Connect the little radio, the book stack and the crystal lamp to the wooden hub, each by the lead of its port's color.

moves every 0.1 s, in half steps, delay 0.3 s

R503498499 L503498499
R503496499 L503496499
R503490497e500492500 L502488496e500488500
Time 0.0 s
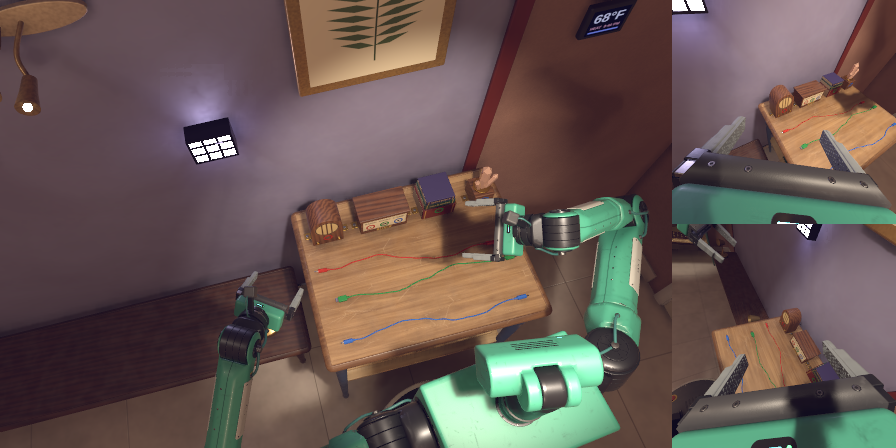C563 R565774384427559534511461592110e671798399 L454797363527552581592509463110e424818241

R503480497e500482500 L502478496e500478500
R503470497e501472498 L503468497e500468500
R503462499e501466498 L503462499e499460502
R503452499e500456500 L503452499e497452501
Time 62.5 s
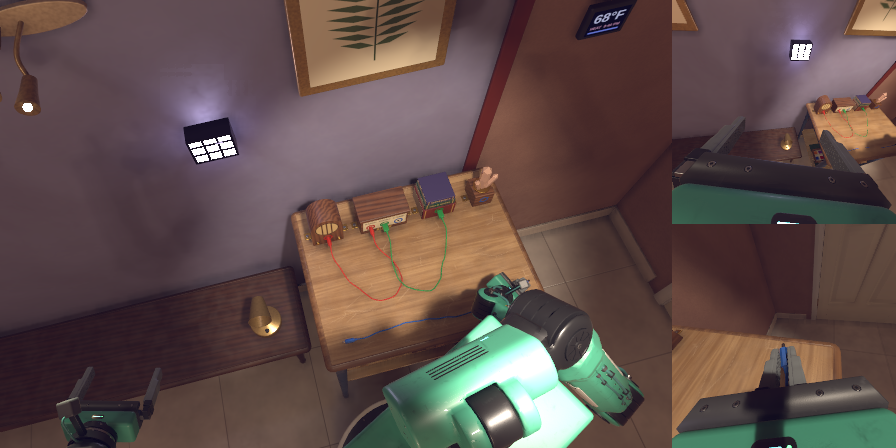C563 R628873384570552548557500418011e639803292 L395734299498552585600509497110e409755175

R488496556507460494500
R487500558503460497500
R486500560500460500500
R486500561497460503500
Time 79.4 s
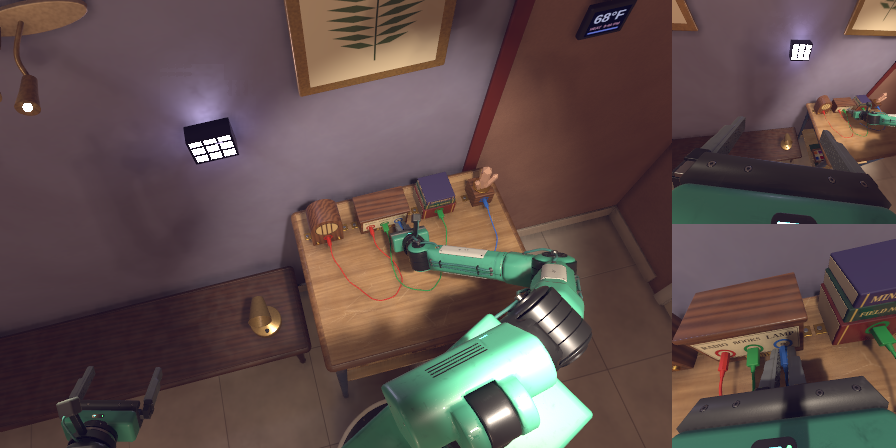C563 R538880439482561577597500523011e621799362 L396734299498552585600509497110e409755175

R497498521
R496496523
R497496521
hold
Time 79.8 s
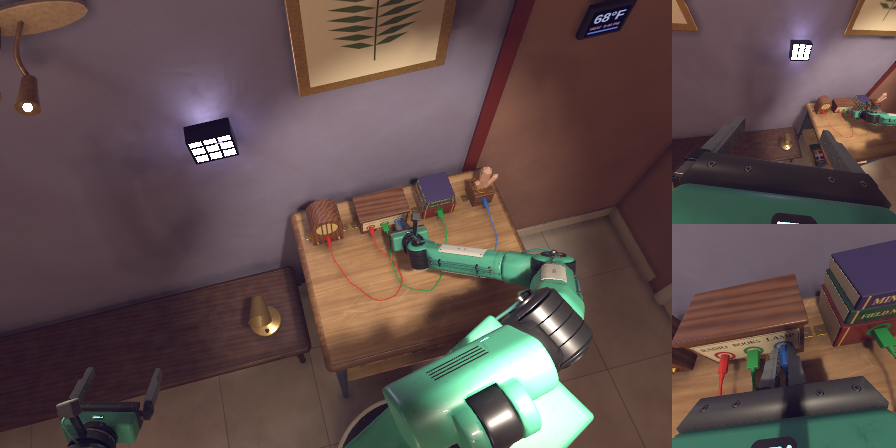C563 R538880440482561577597500523011e620799362 L396734299498552585600509497110e409755174

hold
hold
R499496513
R500496504
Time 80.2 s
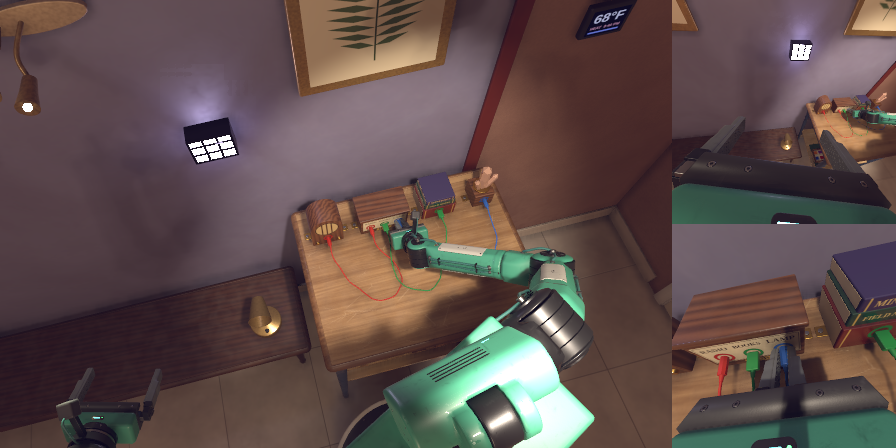C563 R538880441482561577597500523011e619798363 L396734298498552585600509497110e409755174

R500496500
R502496496
hold
R502496496
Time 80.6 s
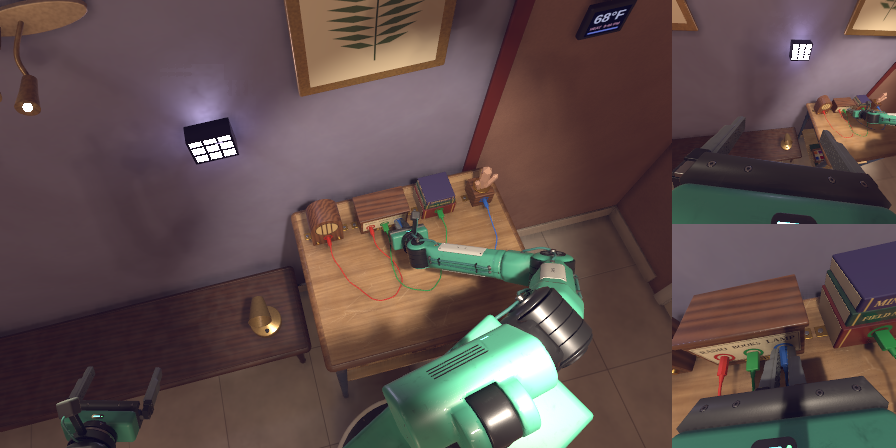C563 R538880441482561577597500523011e620798363 L395734299498553585600509497110e409755174

hold
hold
R501498498
hold
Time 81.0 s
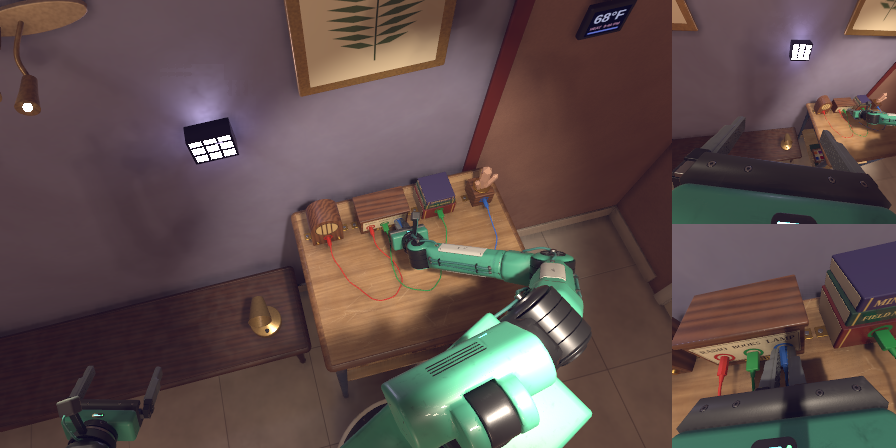C563 R538880441482561577597500523011e620799362 L396734299498553585600509497110e409755175

hold
hold
R501498498
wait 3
R503498499500500500512
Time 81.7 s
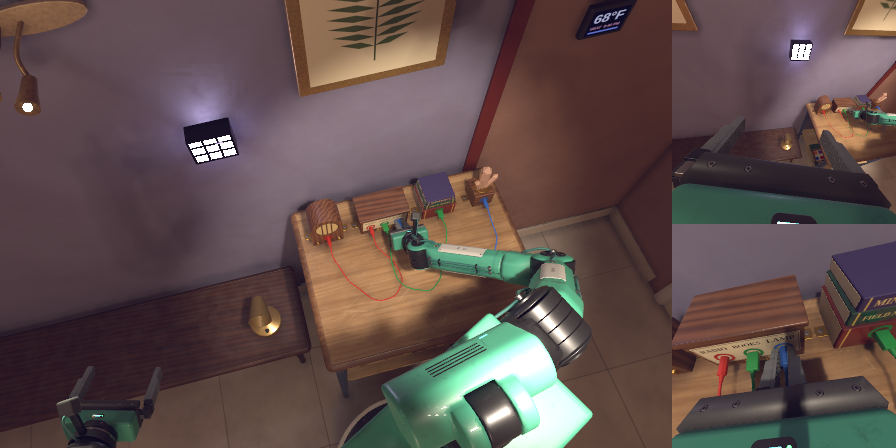C563 R538880441482560578597500523011e620799362 L396734299498553585600509497110e409755174

hold
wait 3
R504488491
R507470475
R511450457
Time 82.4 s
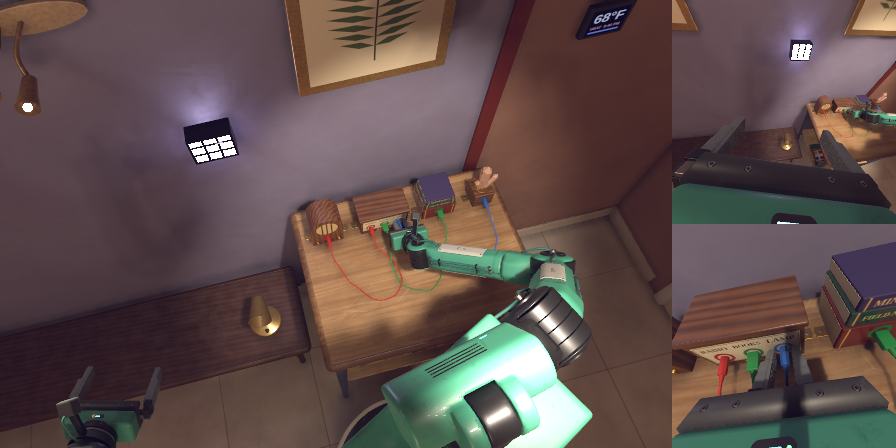C563 R538880441482560578597500523023e620799362 L396734299498552585600509497110e409755174

R514432440500498500540
R518424431500498500540
R517424427500500500540
R519428423500500500540
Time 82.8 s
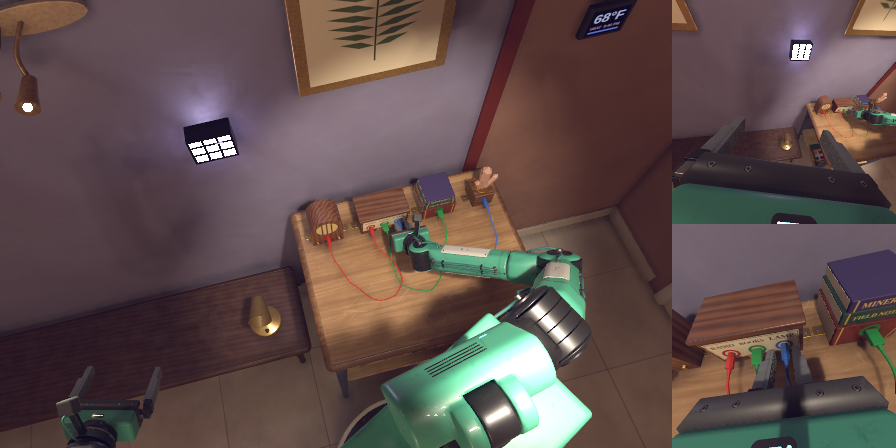C563 R539875436482560578597500523023e625796362 L395734299498553585600509497110e409755174

R520430421500500500540
R518438431500500500522
R513452447
R507468464
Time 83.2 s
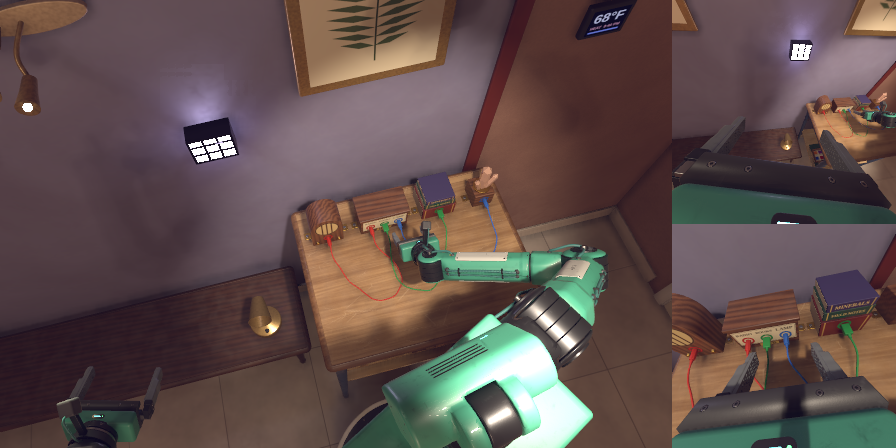C563 R542861423481560577597500523077e637789361 L396734299498552585600509497110e409755174

R506482476
R503490488
hold
R503498499
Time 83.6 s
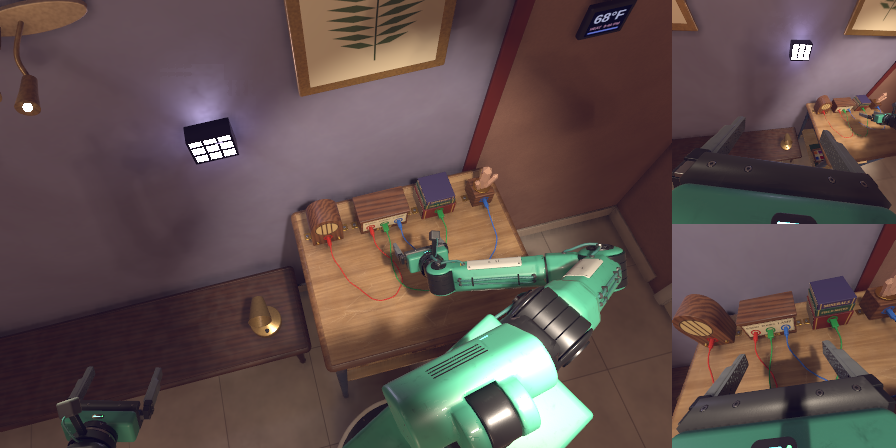C563 R545848410481561577597500523109e643784359 L396734299498552585600509497110e409755174

hold
hold
hold
hold
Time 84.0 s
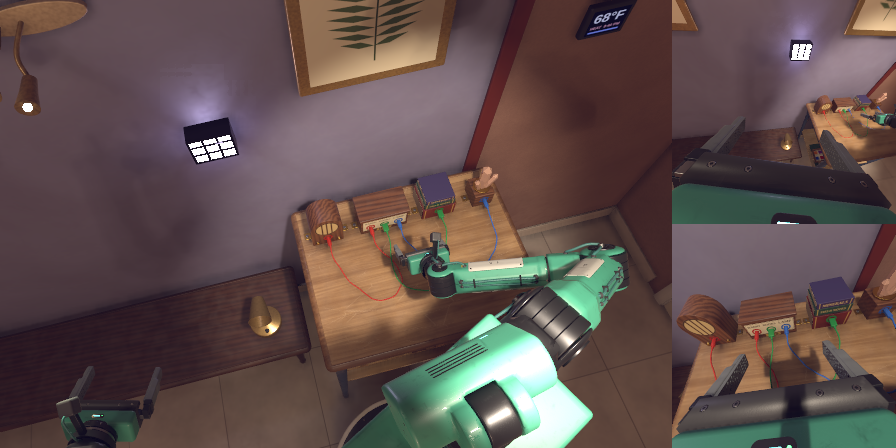C563 R545847409481560577597500523109e644784359 L396734299498553585600509497110e409755174

hold
hold
hold
hold
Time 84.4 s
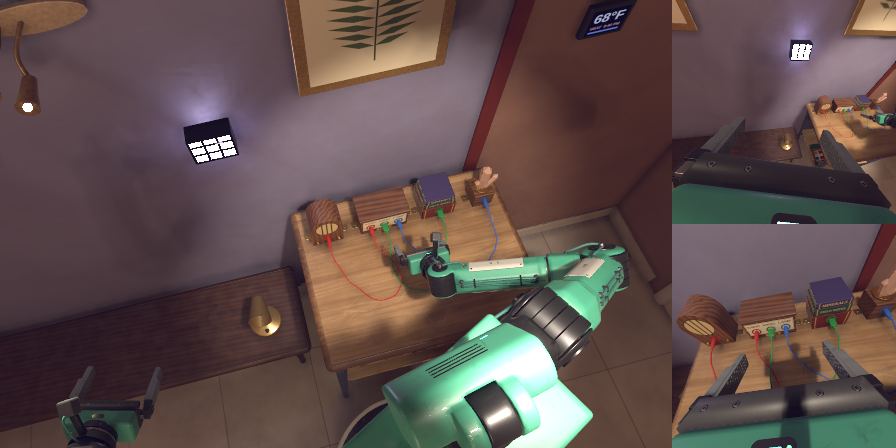C563 R545847409481560577597500523109e644784359 L396734299498553585600509497110e409755174

hold
hold
hold
hold
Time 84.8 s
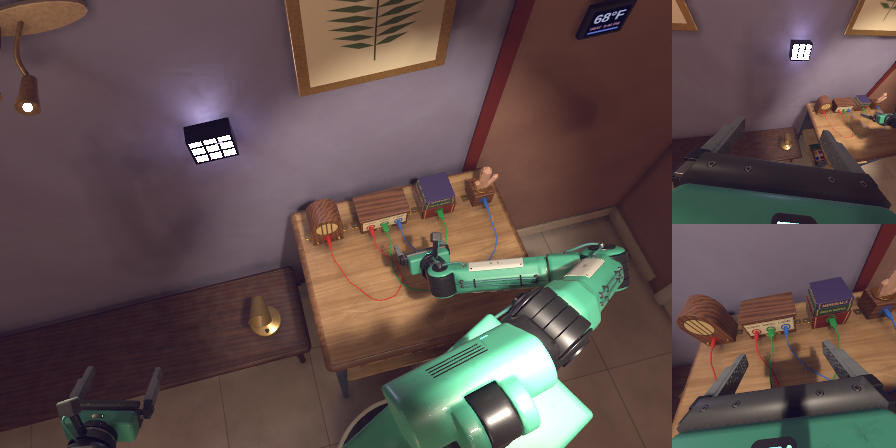C563 R545847409481560577597500523109e644784359 L396734299498553585600509497110e409755174

done
